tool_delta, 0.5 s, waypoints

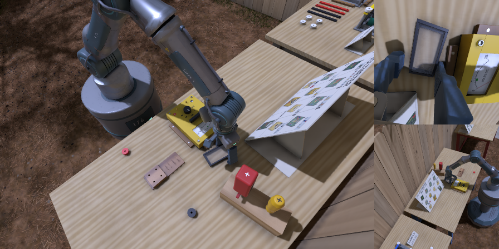R 40 683 344, -4 100 9, -46 -10 88, 68. Base. Camera 697, -11 84 54, 99 13 0

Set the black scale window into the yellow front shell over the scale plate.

R500500501500500501475 B500500500
